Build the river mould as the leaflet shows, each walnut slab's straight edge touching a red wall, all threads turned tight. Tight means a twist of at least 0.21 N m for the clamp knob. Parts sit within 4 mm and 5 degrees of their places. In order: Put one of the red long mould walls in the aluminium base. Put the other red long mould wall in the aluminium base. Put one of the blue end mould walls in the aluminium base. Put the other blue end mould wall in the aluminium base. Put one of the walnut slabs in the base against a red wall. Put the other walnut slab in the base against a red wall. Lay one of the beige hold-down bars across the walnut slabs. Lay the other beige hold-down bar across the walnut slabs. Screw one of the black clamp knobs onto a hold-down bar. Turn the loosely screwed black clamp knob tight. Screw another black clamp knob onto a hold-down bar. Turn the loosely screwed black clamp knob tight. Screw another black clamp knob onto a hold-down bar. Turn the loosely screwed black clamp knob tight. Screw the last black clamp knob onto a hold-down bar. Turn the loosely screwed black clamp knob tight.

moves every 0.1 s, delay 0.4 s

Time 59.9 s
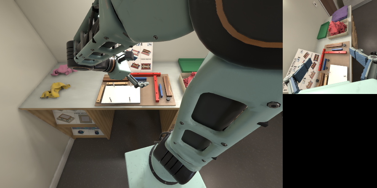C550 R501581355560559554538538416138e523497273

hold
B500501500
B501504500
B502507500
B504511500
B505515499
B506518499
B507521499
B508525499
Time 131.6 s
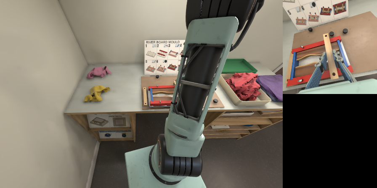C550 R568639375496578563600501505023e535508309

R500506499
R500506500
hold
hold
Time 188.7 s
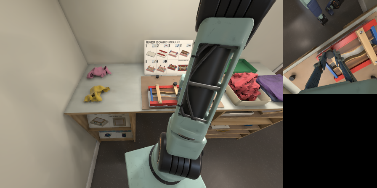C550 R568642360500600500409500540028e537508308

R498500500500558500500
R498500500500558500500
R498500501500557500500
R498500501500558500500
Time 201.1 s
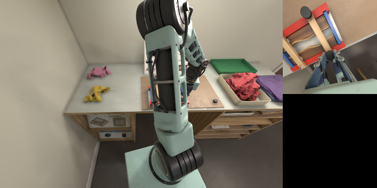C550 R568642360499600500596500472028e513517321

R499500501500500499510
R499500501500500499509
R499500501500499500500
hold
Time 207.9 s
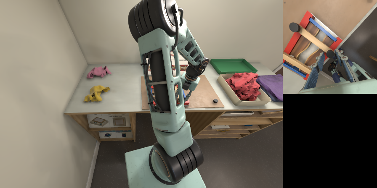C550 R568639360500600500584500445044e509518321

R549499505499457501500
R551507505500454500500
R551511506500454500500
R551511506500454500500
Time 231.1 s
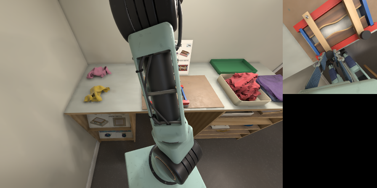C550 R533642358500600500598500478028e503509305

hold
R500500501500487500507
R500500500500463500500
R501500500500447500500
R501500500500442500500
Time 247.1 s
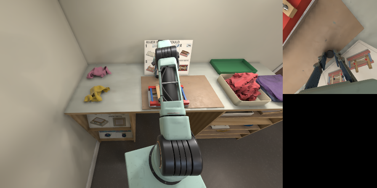C550 R537657436500600499413500549029e528561353

R500489499500498500500
R499478497500494500500
R498471490500479500500
R498473484500462500500
R498478479500451500500
R498485477499448500500
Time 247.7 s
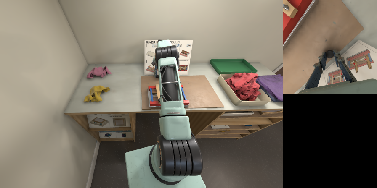C550 R537655436500600499412500547028e528560353

R497488477499445500500
R497488477499446500500
R497488476499445500500
R497488476499445500500e508478482
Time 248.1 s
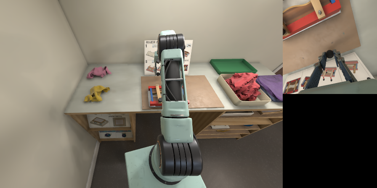C550 R536644430500600501400500499028e529546347

R497489477499446500500
R496489477499446500500
R497488477499444500500
R497488477499445500500
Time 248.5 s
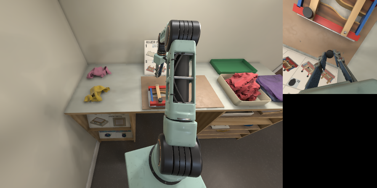C550 R535639421500600501426500432028e533533339

R497489477499446500500
R497491477500446500500
R497499479500451500500
R497508482499458500500
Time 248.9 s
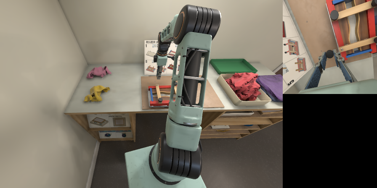C550 R533634409500600500512500401028e538524330

R498516489499474500500
R499518497499490501500
R500512499
R501504500500500500500
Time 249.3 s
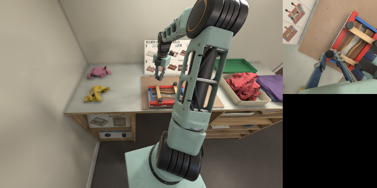C550 R532630399500600501579500439028e543518323

hold
hold
R499502500500492500500
R498504499500483500500
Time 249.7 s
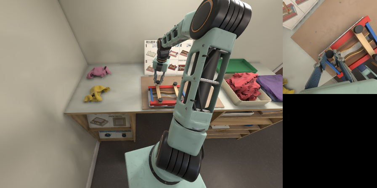C550 R532637396499600499592500460028e546520323

R498505498500480500500
R498505499501482500500
R499507500501489500500
R500508500500496500500
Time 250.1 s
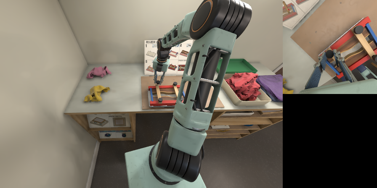C550 R532637396500600500594500465028e546520324

R500506500
hold
hold
R499503500500525500500
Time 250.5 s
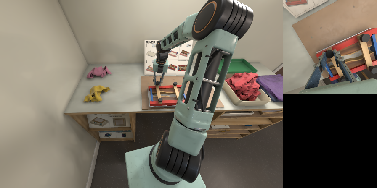C550 R531639396500600500599500488028e548521324

R499503500500550500500
R499503500500559500500
R500503500500559500500
R500503500500559500500
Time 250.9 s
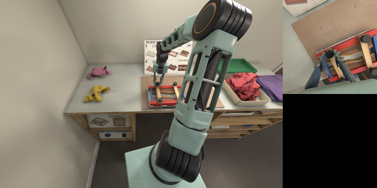C550 R531640396500600500599500490028e548521325

R500503499500560500500
R500503499500559500500
R500502499500560500500
R501502498500560500500
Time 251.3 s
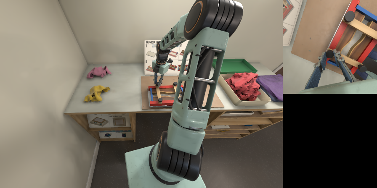C550 R531640396500600500561500421028e541520325

R501502498500560500500
R501502498500560500500
R500502497500560500500
R500502497500560500500
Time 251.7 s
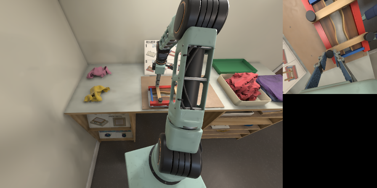C550 R531641396500600500477500403028e534519325

R500502497500559500500
R500502497499560500500
R499502497499559501500
R499502497500560501500
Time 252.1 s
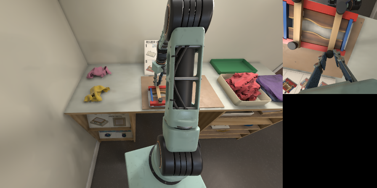C550 R531641396500600500414500448028e526519325

R499502497500560501500
R498502497500560501500
R498502497500560501500
R498502498500560501500e477507502
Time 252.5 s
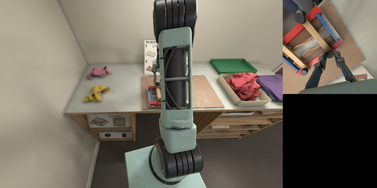C550 R531641396500600500410500544028e519520326

R498502498500559501500
R498502498500560500500
R498502498500560500500
R498501499500559500500
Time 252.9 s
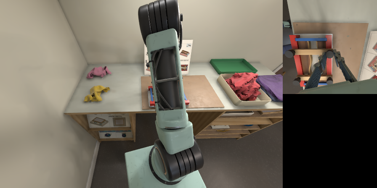C550 R531641396500600500480500598028e511521326

R498501499500559500500
R499501499500560500500
R499501500500557500500
R499501500500535500500
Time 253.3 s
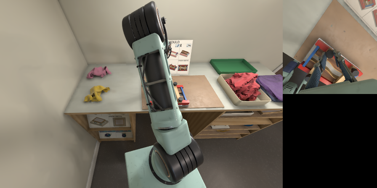C550 R531641396500600500564500577028e502525327

R500501500500512500500
hold
hold
R500501500500500500510
